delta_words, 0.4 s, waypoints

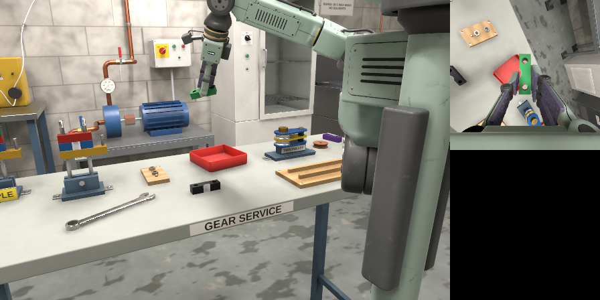R -60 87 944, -24 89 39, 9 -38 92, 21. Base. Camera 336, -1 29 96, 100 2 0

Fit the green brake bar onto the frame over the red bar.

R left 143 down 3 near 73 tipnear 8 ccw 13 tipleft 3 close 21
